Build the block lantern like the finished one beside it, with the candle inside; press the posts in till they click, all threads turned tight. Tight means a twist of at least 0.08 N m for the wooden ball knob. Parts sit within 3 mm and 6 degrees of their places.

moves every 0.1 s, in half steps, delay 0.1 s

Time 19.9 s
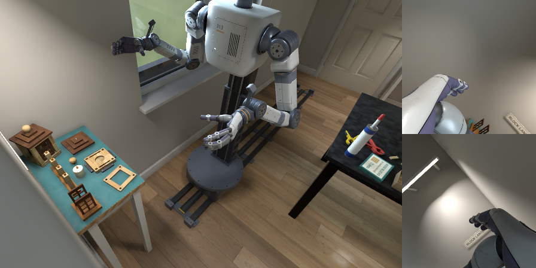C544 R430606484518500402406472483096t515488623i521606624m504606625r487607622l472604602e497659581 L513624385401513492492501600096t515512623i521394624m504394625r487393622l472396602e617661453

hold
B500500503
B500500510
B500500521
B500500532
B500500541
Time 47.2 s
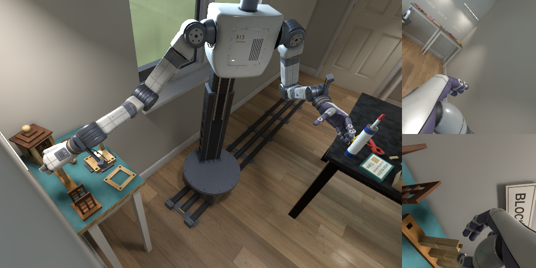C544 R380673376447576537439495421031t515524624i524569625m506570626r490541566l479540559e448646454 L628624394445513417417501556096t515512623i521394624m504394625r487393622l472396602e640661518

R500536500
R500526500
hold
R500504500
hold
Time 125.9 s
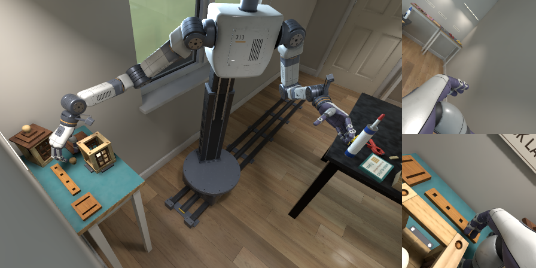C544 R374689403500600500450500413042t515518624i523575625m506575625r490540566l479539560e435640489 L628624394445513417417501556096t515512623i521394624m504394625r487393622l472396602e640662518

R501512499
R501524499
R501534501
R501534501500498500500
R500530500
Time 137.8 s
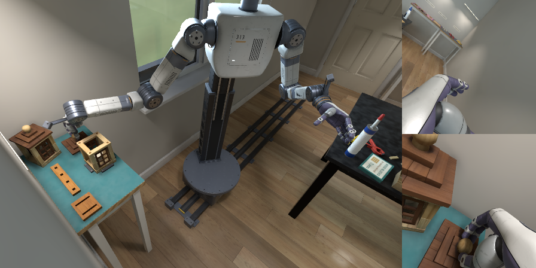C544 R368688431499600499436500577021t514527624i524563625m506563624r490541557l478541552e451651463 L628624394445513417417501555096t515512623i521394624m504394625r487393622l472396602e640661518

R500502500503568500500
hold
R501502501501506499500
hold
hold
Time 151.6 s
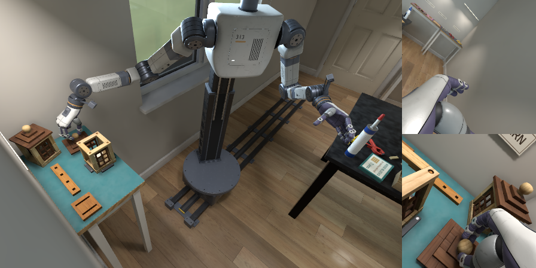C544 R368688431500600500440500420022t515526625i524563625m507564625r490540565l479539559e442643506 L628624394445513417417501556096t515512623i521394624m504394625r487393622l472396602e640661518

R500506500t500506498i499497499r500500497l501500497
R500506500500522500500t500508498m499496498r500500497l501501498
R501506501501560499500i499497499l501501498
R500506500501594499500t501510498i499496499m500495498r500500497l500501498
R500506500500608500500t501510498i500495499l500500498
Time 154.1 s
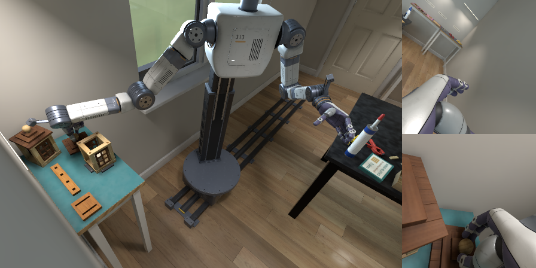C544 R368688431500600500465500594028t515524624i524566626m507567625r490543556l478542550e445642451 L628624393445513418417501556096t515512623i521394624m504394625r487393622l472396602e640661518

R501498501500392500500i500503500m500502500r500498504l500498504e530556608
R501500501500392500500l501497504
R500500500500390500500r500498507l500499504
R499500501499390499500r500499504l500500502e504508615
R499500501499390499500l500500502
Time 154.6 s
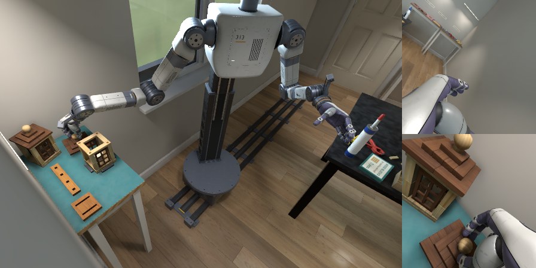C544 R368688431501600501404500527031t515523624i524570626m507569625r490541561l478540555e452655477 L628624394445513418417501556096t515512623i521394624m504394625r487393622l472396602e640662518

R499500501497392500500r500500502
R500500500497390500500r500500502l500500502
R500500500497390500500r500500502
R497498500497400500500r500500502l501500502
R496498501497434500500
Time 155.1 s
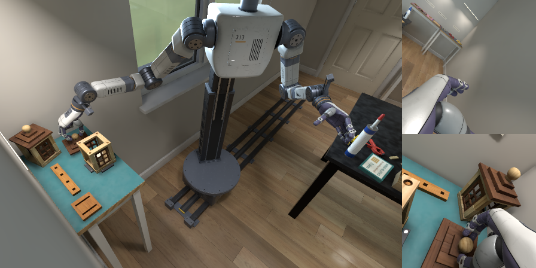C544 R369688431500600501422501437031t515524624i524570626m507569625r490541564l478540557e447648501 L628624394445513418417501556096t515512623i521394624m504394625r487393622l472396602e640662518

hold
R499500499l500500501
R499500499500500500500
Rl500499501
hold
Rt500505500i499494500m500495500
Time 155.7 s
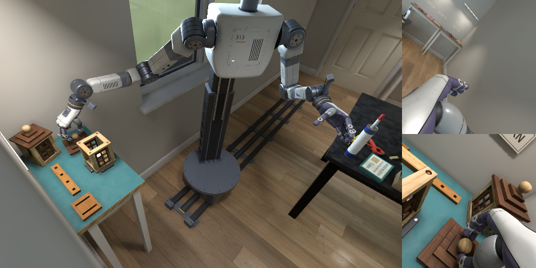C544 R368688431500600500437500423031t515524624i524570626m507569625r490541566l478539559e443643505 L628624394445513417417501556096t515512623i521394624m504394625r487393622l472396602e640662518

hold
Rt500505500i500494500m500495500
Rt500501500i500499500m500495500
Rt500499500m500494500
Rt500502499i500497499m500499499
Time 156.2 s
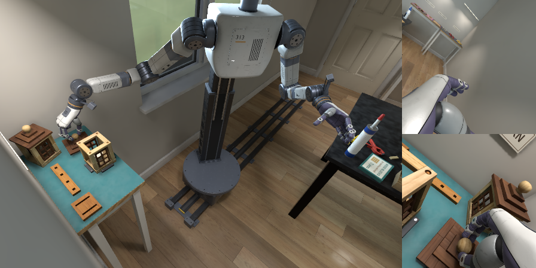C544 R368688431500600500436500423022t515527625i524565626m507564626r490541566l478539560e443643505 L628624394445513417417501556096t515512623i521394624m504394625r487393622l472396602e640662518

Rt501508498i499495498m500498498r500500499l501500499
Rt501509498i499495499m500499499r500500497l501500497
R501502501t501509498m500498499
R501506501t501509498r500500497l501500497
R499508501500522500500i500495499m499497499r500500497l501501497
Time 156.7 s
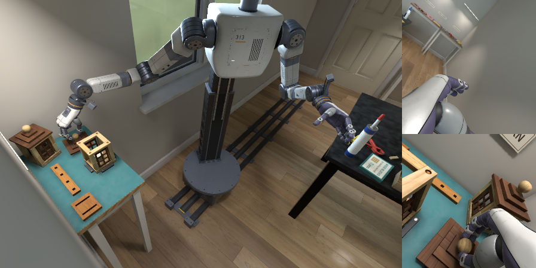C544 R368688431500600500436500423021t515528624i524564626m507563625r490541563l479539557e443644505 L628624394445513417417501556096t515512623i521394624m504394625r487393622l472396602e640662518

R499508501501562499500t501509498
R500506500500596500500t501510498i499494498r500500497l500500498
R500506500500608500500t501511498i498493498m500496499l500500498
R499506499500610500500r500501497l500500498
R499506499500610500500i499493498l500501498
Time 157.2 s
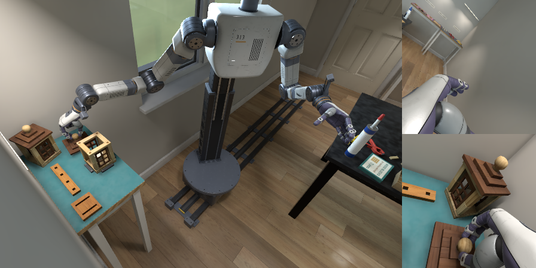C544 R368688431501600500403501475020t514528624i524564625m506562625r490540559l479540553e449651497 L628624394445513417417501555096t515512623i521394624m504394625r487393622l472396602e640662518

R499506499501612501500
R499506499503612500500t503512497r499501498l500501499
R499506499503612500500e487478385
R497506500503612500500
R497506500501612501500r500501499l500501499
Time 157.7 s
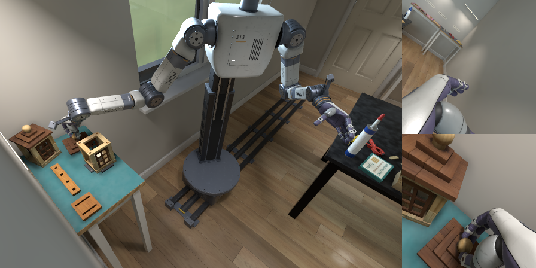C544 R368688431500600499424501564019t513528624i524563625m506562625r490542556l478541551e452653470 L628624394445513417417501555096t515512623i521394624m504394625r487393622l472396602e640662518

R499504499500612500500
R500504500501588499500
R500504500501548499500
hold
Rt505512497
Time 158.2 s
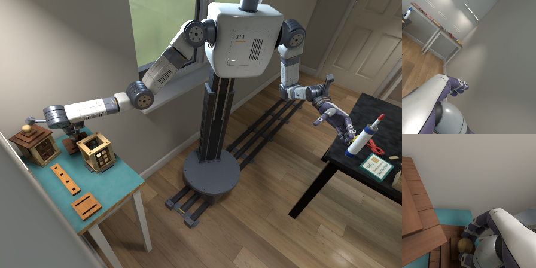C544 R368688431500600499481501598019t513528624i524563625m506562625r490543556l478542550e445640450 L628624394445513417417501555096t515512623i521394624m504394625r487393622l472396602e640661518

hold
Rt503509498i499495499m500498499
Rt500503500i500498500m500499500
R497502500t499499500i500501500m500501500
Rt499497500i500503500m500503500
R496500498500494500500t500496500i500505500m500505500
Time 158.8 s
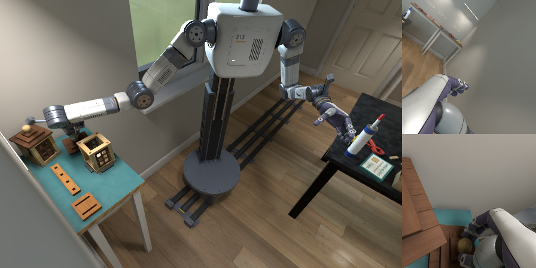C544 R368688431500600500481500598022t514526624i524565626m506563625r490543556l478542550e444640449 L628624394445513417417501556096t515512623i521394624m504394625r487393622l472396602e640661518

R499500499500460500500
R500500500500422500500t500499500
R501500501500400500500m500503500r500499502l500499501e538568595
R501498501500394500500t501500500r500499504l501497503
R500500500500394500500i499501500r500498507l500499504
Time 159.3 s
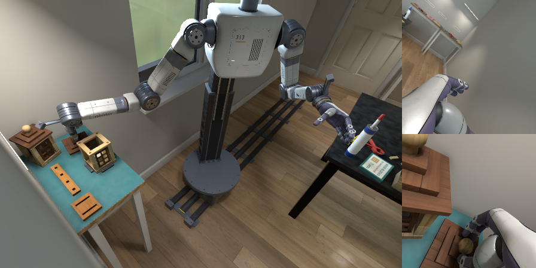C544 R368688431500600500434500575030t514524624i525569626m506568625r490542557l478541551e450649460 L628624394445513418417501556096t515512623i521394624m504394625r487393622l472396602e640661518

R500500500500394500500l500499503e516524610
R500500500500394500500r500500503l501500506
R499500501497394500500r500500502
R499500501497394500500r500500502
R499500501497394500500r500500502
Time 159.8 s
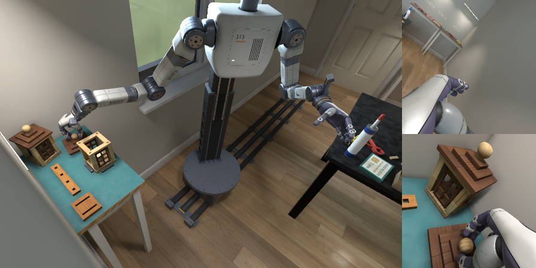C544 R368688431501600501400501493031t515524624i524570626m506570625r490541563l479539558e452654486 L628624394445513418417501556096t515512623i521394624m504394625r487393622l472396602e640661518

R500500500499394499500r500500502
R497498500497402500500
R497498500497434500500
hold
hold
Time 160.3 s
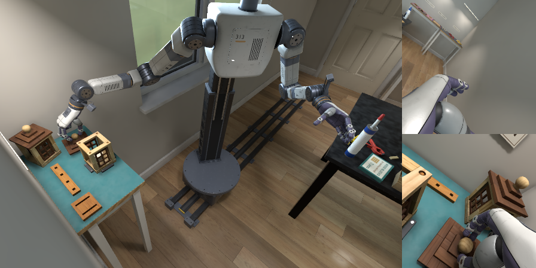C544 R368688431500600501432501427031t515523624i524570626m506570625r490541566l479539559e444645504 L628624394445513418417501556096t515512623i521394624m504394625r487393622l472396602e640661518

R499500499500500500500
hold
hold
Rt500505500i500494500m500495500
hold
Rt500505500i500493500m500495500
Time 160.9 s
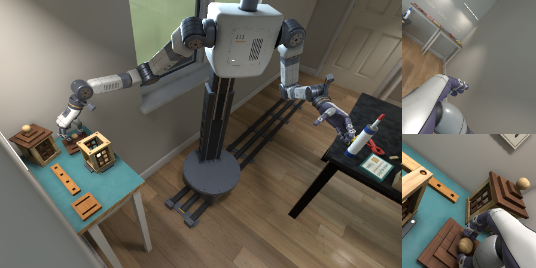C544 R368688431500600500432500427029t515524624i524569626m506569625r490541566l479539559e444645504 L628624394445513417417501556096t515512623i521394624m504394625r487393622l472396602e640661518

Rt501500500i500493500m500495500
Rt501502499i500497499m500499499
Rt501507498i499496498m500498498r500500499
Rt501513497i499496498m500498498r500500497l500500497
Rt501514497i499494498m500496499
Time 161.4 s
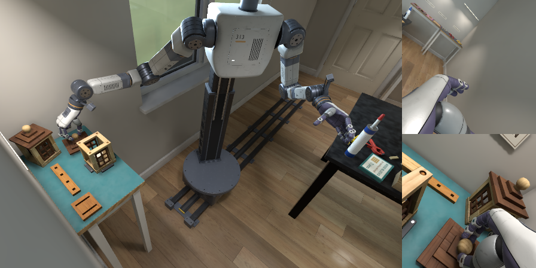C544 R368688431500600500432501427023t515526624i524564626m506564625r490541566l479539559e444645504 L628624394445513417417501556096t515512623i521394624m504394625r487393622l472396602e640661518

R500502500t501512497r500500497
R501504501r500500497l501500498
R501506501500522500500l501501498
R501506501500560500500i499493498r500500497l501501498
R501506501500592500500l500500498
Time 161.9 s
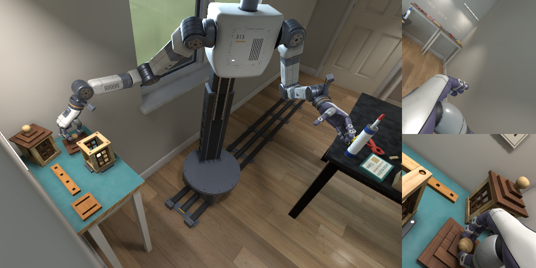C544 R368688431500600500429500430021t515528624i524564626m506564625r490540561l479540555e445646504 L628624394445513417417501556096t515512623i521394624m504394625r487393622l472396602e640661518

R500506500501606499500r500501497l500500498
R500506500501608499500
R500506500501608499500
R500506500503608500500r500501498l500501499e506508397
R500504500503610500500
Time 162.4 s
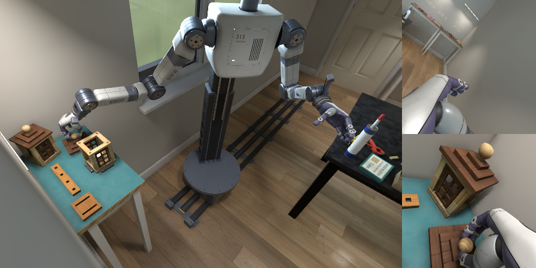C544 R368689431501600499400501507020t514528624i524564625m506564625r490541558l479540553e453655485 L628624394445513417417501555096t515512623i521394624m504394625r487393622l472396602e639661518

R500504500503608500500
R500504500501608499500r499501499l500501499
R499504501501608499500
R499504501503608500500
R501504501503586500500
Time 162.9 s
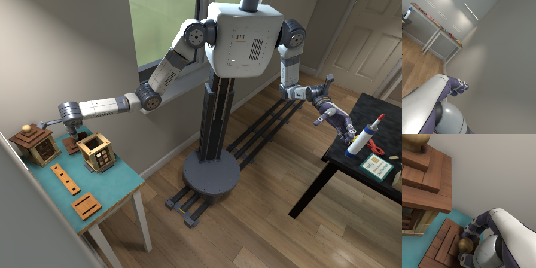C544 R368689431500600499446501584021t514528624i524564625m506564625r490542556l478542551e449648458 L628624394445513417417501555096t515512623i521394624m504394625r487393622l472396602e640662518

R501504501501548499500
hold
hold
hold
hold
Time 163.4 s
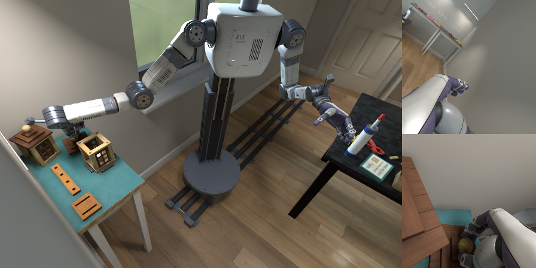C544 R368689431500600500482500598021t514528624i524564625m506564625r490543556l478542551e444639449 L628624394445513417417501556096t515512623i521394624m504394625r487393622l472396602e640662518

R500502500t502509498i499495499m500497499
R500500500500500500500t501503500i500498500m500499500
Rt500499500i500501500m500501500
R499498499500494500500t500497500i500503500m500503500
R497500500500460500500t500496500i500504500m500504500
R497500500500424500500e533560570
R501500501500404500500t500499500i500503500m500502500r500500501l500500501
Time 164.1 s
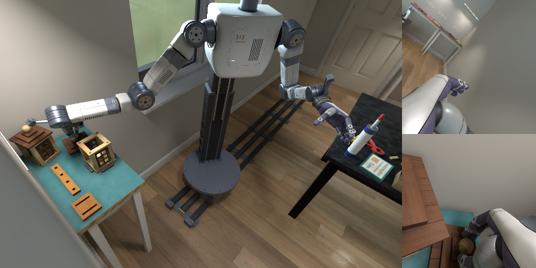C544 R368688431500600500465500594028t514524624i525567626m506567625r490543556l478542551e446642450 L628624394445513418417501556096t515512623i521394624m504394625r487393622l472396602e640662518

R501498501500400500500m500502500r500500503l501498503
R501500501500400500500t501501500i499501500r500499504l501497504
R500500500499398501500t501500500r500498507l500499504e518528606
R500500500499398501500r500500504l500499502
R499500501500400500500r500500504l500500502
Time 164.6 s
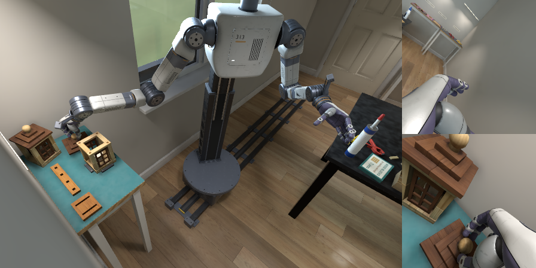C544 R368688431500600500406500534030t515524624i524569626m506570625r490541562l478540555e453654475 L628624394445513418417501556096t515512623i521394624m504394625r487393622l472396602e640661518

R499500501500400500500r500500502
R500500500499400499500r500500502l501500502e477474594
R500500500497398500500r500500502
R499498501497404500500l500500502
R496498501497440500500r500499501l500500502
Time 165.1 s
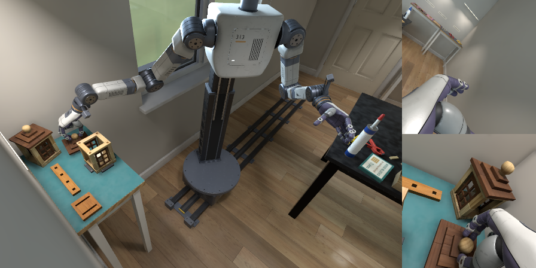C544 R368688431500600501414500449030t515524624i524569626m506570625r490541565l479539558e449650498 L628624394445513418417501556096t515512623i521394624m504394625r487393622l472396602e640661518

R497498500497474500500
hold
hold
hold
hold
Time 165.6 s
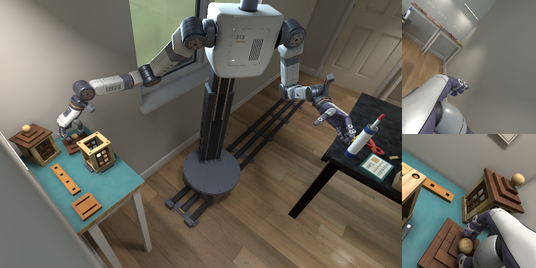C544 R368688431500600500425500434030t515524624i524569626m506570625r490540566l478539560e445646504 L628624394445513418417501556096t515512623i521394624m504394625r487393622l472396602e640661518

hold
R500502500
R500502500501500499500
hold
hold
hold
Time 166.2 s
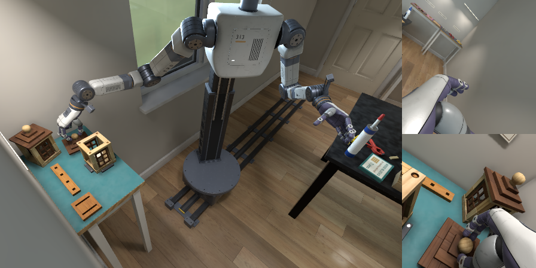C544 R368688431500600500425500434030t515524624i524569626m506570625r490540566l478539560e445646503 L628624394445513417417501556096t515512623i521394624m504394625r487393622l472396602e640661518

Rt500504500i500494500m500495500
hold
Rt500504500i500493499m500495500
Rt500504500i500498499m500495500
Rt500499500m500495500
Rt500502499i500498499m500499499
Rt500507498i499495499m500498498r500500499l501500499
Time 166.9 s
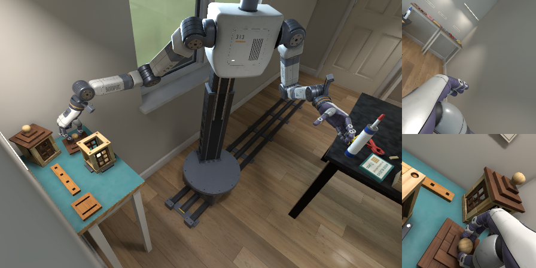C544 R368688431500600500425500434023t515526625i524564625m506563626r490540566l478539560e445646503 L628624394445513417417501556096t515512623i521394624m504394625r487393622l472396602e640661518

Rt501510498m500498498r500500497l501500497
R500502500
R501506501m500497499r500500497
R501508501500522500500i499495499r500500497l501500498
R501508501500558500500l501500498
R500506500500588500500t501509498i499494499m500496499r500500497l500500498
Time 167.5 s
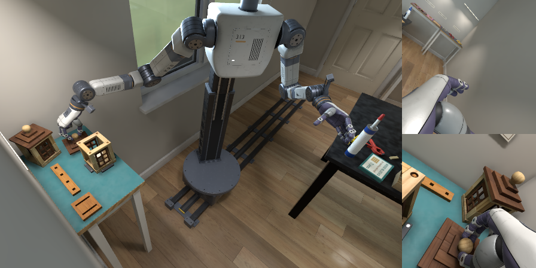C544 R368688431500600500422500437021t515528624i524564625m506564625r490540562l479539556e446647503 L628624394445513417417501556096t515512623i521394624m504394625r487393622l472396602e640661518

R500506500501600499500t501510497i499493498m500495498r500500497l500500498
R500506500501604499500l500500498
R500506500503604500500i499494498r500501497l500501498
R500506500503604500500t502511498l500501498
R500506500503604500500
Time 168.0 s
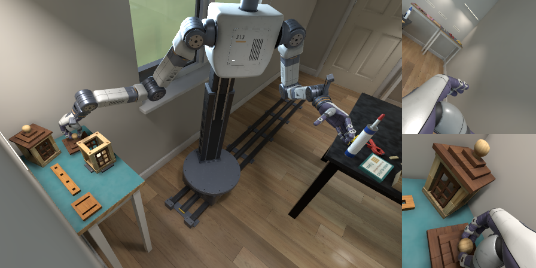C544 R368689431501600500401501514021t514527624i524563625m506563625r490540558l479540553e453655484 L628624394445513417417501555096t515512623i521394624m504394625r487393622l472396602e639661518

R500506500501604501500
R500506500503602500500m500496499r500502499l500501499e475460401
R500506500501602499500
R500506500501604499500
R501504499501582499500
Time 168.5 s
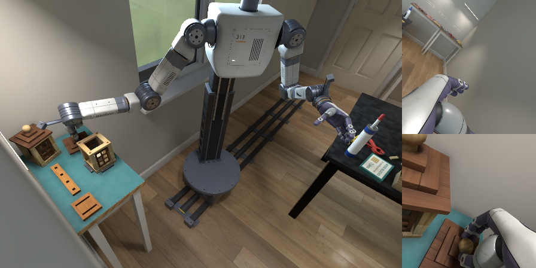C544 R368689431500600500447500585021t514527624i524563625m506563625r490542556l478541551e449648458 L628624394445513417417501555096t515512623i521394624m504394625r487393622l472396602e640661518

R501504499501544499500
hold
hold
hold
R500504500t502508498i499496499m500496499
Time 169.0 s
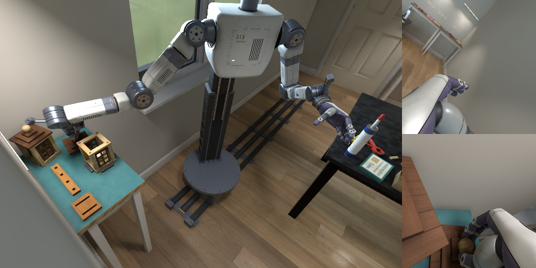C544 R368689431500600500481500598021t514528624i524563625m506564625r490543556l478542551e444639449 L628624394445513417417501556096t515512623i521394624m504394625r487393622l472396602e640661518

R500502500t501503500i500498500m500499500
R500500500t500499500i500501500m500501500
R500498500501494501500t500497500i500503500m500503500
R500500500501462501500t500496500i500504500m500504500
R500500500499426501500
R500500500500406500500t500499500i500503500m500503500r500499502l500499502
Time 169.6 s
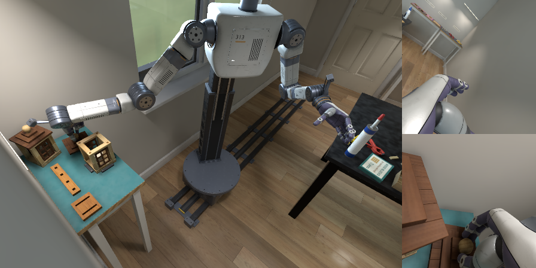C544 R368689431500600500465500594028t514524624i524567626m506567625r490543556l478542551e446642451 L628624394445513418417501556096t515512623i521394624m504394625r487393622l472396602e640661518

R501498501500400500500r500499504l500499503e532556601
R500500500500398500500t501500500r500497505l501497504
R500500500500398500500i500501500r500499506l501499505
R500500500500398500500
R500500500499398499500r499501503l500500503
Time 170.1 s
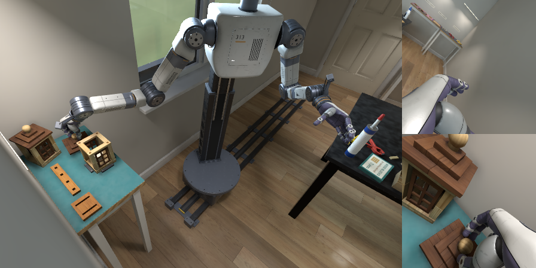C544 R368688431500600501406500534031t515523624i524569625m506570625r491540562l479539556e453655474 L628624394445513418417501556096t515512623i521394624m504394625r487393622l472396602e640661518

R499500501497400500500r500500502e487486601
R499498501497406500500r500500502l500500502
R499498501497438500500
R497498500497474500500
hold
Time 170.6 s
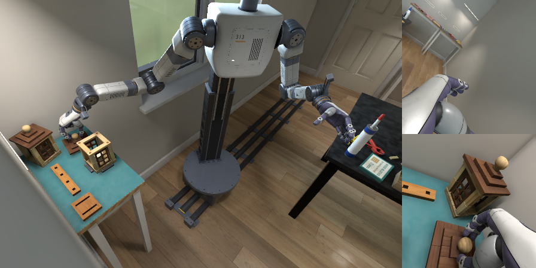C544 R368688431500600500407500464031t515523624i524570625m506570625r490541566l478539559e451652496 L628624394445513418417501556096t515512623i521394624m504394625r487393622l472396602e640661518

hold
hold
Rt500505500i500494500m500495500
hold
Rt500505500i500494500m500495500
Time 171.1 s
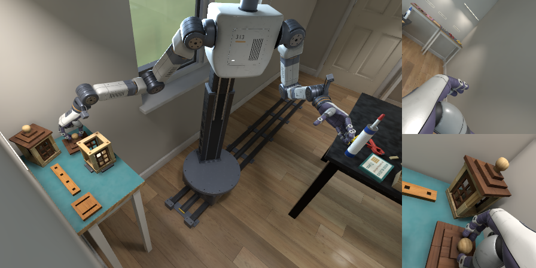C544 R368688431500600500407500464026t515525624i524567626m506567625r490541566l478539559e450652497 L628624394445513417417501556096t515512623i521394624m504394625r487393622l472396602e640661518

Rt500499500m500495500
Ri499499500m500495500
Rt501507499i499496499m500497499
Rt502521494i498491497m500494496r500500498l501500498
Rt502526492i498488496m500492496r500500497
R500502500t502523492l501500497
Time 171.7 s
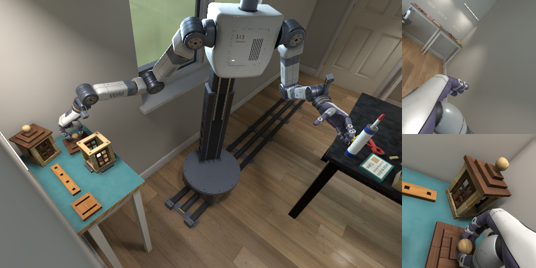C544 R368688431500600500407500464021t515527624i524563626m506563625r490541565l479539559e450652497 L628624394445513417417501556096t515512623i521394624m504394625r487393622l472396602e640661518

R500504500t502523493i498487496m499490496r500500497
R501506499r500500497l500500498
R501510499t503525491i498486495m499489495l500500498
R500512500t504528490i498484495m500487495r500500497l500500498
R500514500t504531488i498483494m500486494l500501498
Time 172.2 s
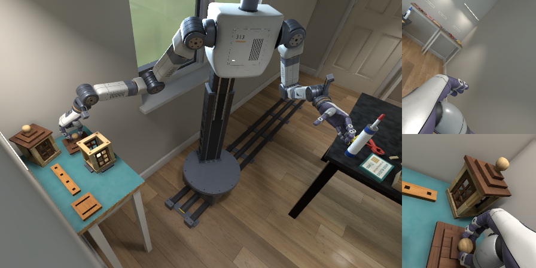C544 R368688431500600500407499464020t514528624i523563625m506563625r490541561l479539555e451652497 L628624394445513417417501556096t515512623i521394624m504394625r487393622l472396602e640661518

R500516500501520499500r500501497l500501498
R501516499501554499500l500501498
R501516499500584497500
R501516499500596497500r499501498l500501498
R501516499501598499500
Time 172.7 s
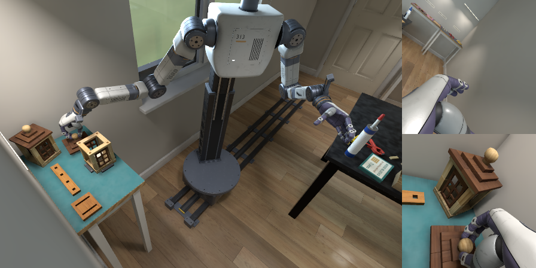C544 R368689431499600499400499494019t513529624i524562625m507563625r491541557l479541552e453655488 L629624394445513417417501555096t515512623i521394624m504394625r487393622l472396602e640661518

R500516500501598499500e498492402
R500514500501598499500t509531488i497485495r500501499e488478403
R501514501500600497500e479466403
R501514501500598497500t513530488m498484493r500501500
R503514500500598497500
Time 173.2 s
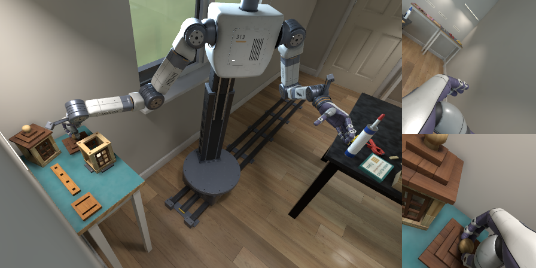C544 R368689431499600499429500570018t508529623i525561625m507564625r490543556l478542551e452652464 L629624394445513417417501555096t515512623i521394624m504394625r487393622l472396602e639661518

R503514500503578497500t515530488
R503514500503544497500
hold
Rt516530488i496485494
hold
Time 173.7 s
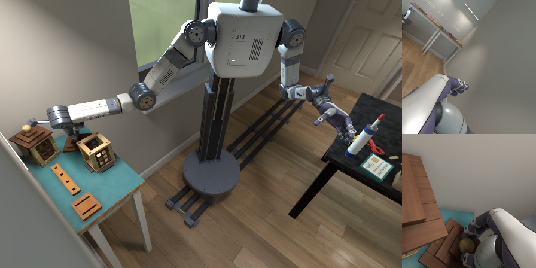C544 R368689431499600500473500596017t509530623i525561625m505563625r490543556l478542551e446642450 L629624394445513417417501555096t515512623i521394624m504394625r487393622l472396602e640661518

Rt512523492i497488495m501489495
Rt502508498i499495499m500497499
Rt497499500i501500500m500501500
Rt498497500i500502500m499503500
Rt498496500i500504500m500506500
